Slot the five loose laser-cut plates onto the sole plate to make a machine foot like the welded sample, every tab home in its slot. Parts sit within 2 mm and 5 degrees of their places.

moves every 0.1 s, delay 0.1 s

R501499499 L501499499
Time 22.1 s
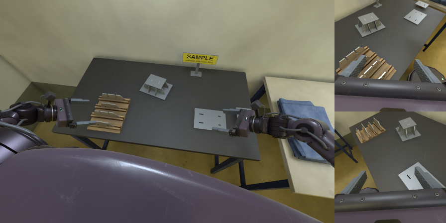C560 R558645323429557541557513581110e624582223 L416643331570560539547502412110e384528284

B504497498
B513488492
R502501499 B524477485
B533469480
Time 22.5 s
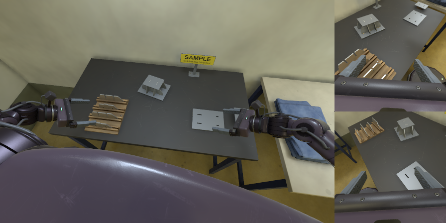C560 R559644323429558541557512581110e628582225 L418643332571559539547502412110e388528286

B537465477
L504499501 B537466477
B531471481
B521480487
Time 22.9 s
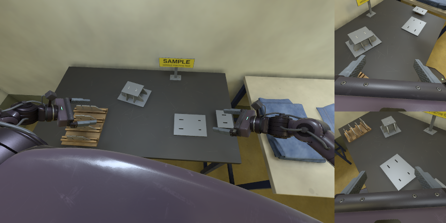C560 R557646322428557541557513581110e621582222 L415643330570561538547502412110e381528282

B509491494
hold
hold
hold
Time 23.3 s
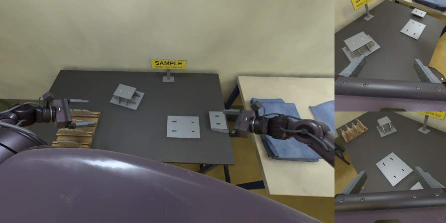C560 R557644322429557541557512581110e624581223 L416643330570560539547502412110e384529284

hold
hold
hold
hold
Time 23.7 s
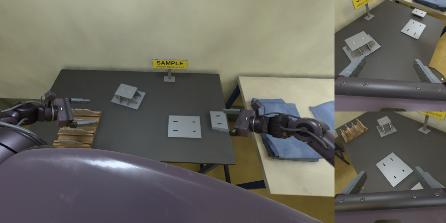C560 R558645322429557541557513581110e623582223 L416643331570560538547502412110e383528283

hold
hold
R507502495499503497500 L496502501499496501460
R516505491498506495500 L492506504498491503460
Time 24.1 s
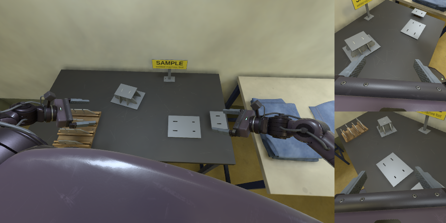C560 R559645322431559542559512580110e625581222 L415644331569561540549501413110e384528284

R525508486497508492500 L488509505498485505460
R531510482497510490500 L484512505496481506500
R535511478496512488500 L479515505494476506460
R536511477494514488500 L476516506494473506460
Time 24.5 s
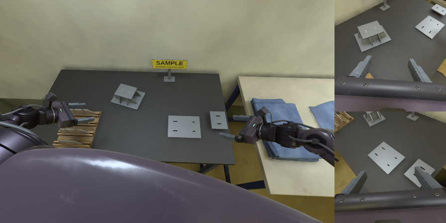C560 R571650315447570548571506570110e627573214 L408649334550568553572501430069e383528283

R533510479494513489500 L475516506492472506462
R528509482495510491500 L475516505491471506500
R522507486495507493500 L476514504491471505500
R515505490496505495500 L478513501490471504500
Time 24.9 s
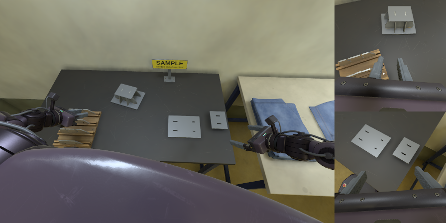C560 R584654307466581548582501557110e629566209 L397656337520579558594501467031e383528282

R508502495499503498500 L478512500490471503500
L479510498490471501500
R500500498500500500500 L480509497490472500500
L480509496490472499500
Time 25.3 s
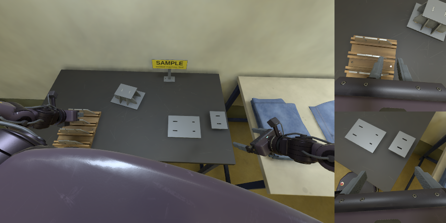C560 R586654306468582548584500555110e629565208 L387662336494587548599501511031e383528281

R500499499 L482507495490471498500
L483506493490471497500
L485505492491471495500
L486504492491471494500
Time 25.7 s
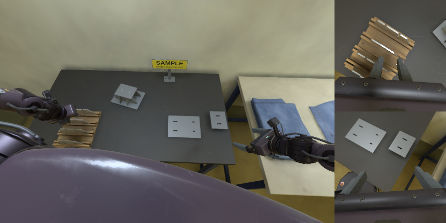C560 R586654306468582548584500555110e629565208 L380665334482594530585500552031e381532279

L487503491491471494500
L489502491493471493500
L490501490494471492500
L491500490494472491500
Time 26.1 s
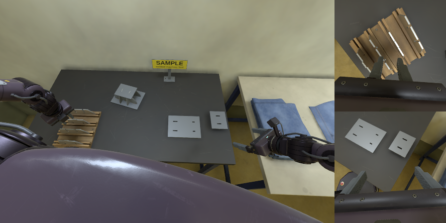C560 R586654306468582548584500555110e629565208 L375666331484598511554500584031e380538278

L492499489496472491500
L493501488497472491500
L494509489498474491500
L495518491498478492500
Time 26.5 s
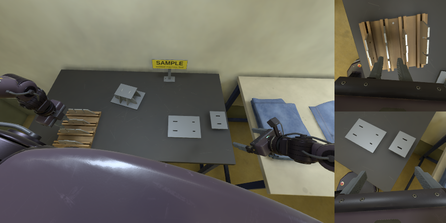C560 R586654306468582548584500555110e629565208 L371668327496600501515499599031e379540278

L497521495499487496500
L499520498500496499500
L501512498
hold
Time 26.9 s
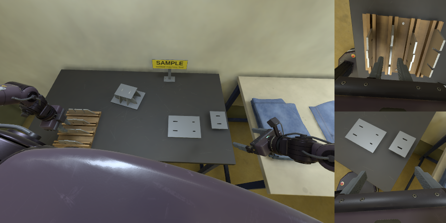C560 R586654306468582548584500555110e629565208 L371676325500600500503500600031e379549277

hold
hold
hold
L500498499
R501499498
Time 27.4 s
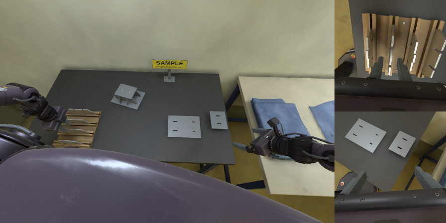C560 R586654306468582548584500555110e629565208 L370676325500600500503500600031e378549277

L501498499
hold
hold
hold
L501507499
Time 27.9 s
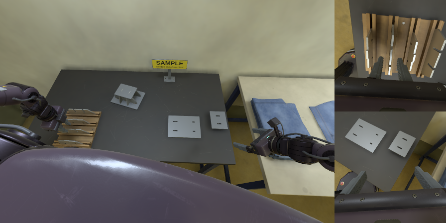C560 R586654306468582548584500555110e629565208 L371676325500600500503500600031e378549277

L501515499
L500521499
L500522499
L501519499
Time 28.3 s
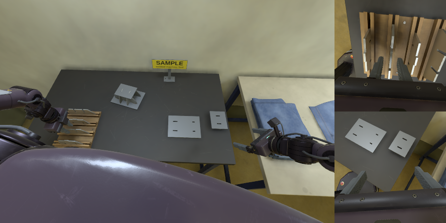C560 R586654306468582548584500555110e629565208 L370683326500600500503500600031e379559276

L501514499
R501500498 L501507499
hold
hold
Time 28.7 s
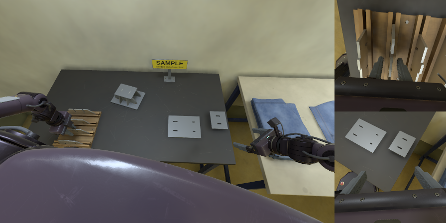C560 R586654306468582548584500555110e629564207 L371689326500600500503500600031e380563276

L501499499500500500469
hold
hold
hold
